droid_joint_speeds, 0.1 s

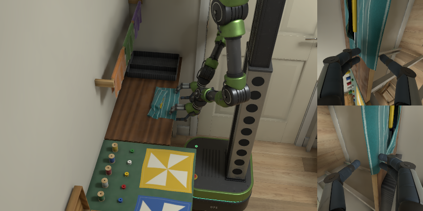R joints -68 -25 82 -21 -52 80, 284 -91 -9, 85 0 -53, 53 0 85, 42, tips 0 -32 145, 12 27 146, -12 28 146. L joints -59 -28 85 -20 -50 71, 297 115 2, 85 1 -53, -53 0 -85, 45, tips 0 31 146, 12 -30 146, -12 -31 146. Torso joints 783. Base. Camera 181 1669 1506, 10 -73 -68, -99 -13 0

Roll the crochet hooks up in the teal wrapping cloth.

[0.13, -0.01, 0.08, 0.03, -0.03, -0.16, 0.65, 0.000, 0.000, 0.000, 0.000, 0.000, 0.000, 0.000, 0.000, 0.000, -0.01, -0.02, 0.05, 0.01, -0.03, 0.00, 0.64, 0.000, 0.000, 0.000, 0.000, 0.000, 0.000, 0.000, 0.000, 0.000, 0.000, 0.000, 0.000, 0.00]
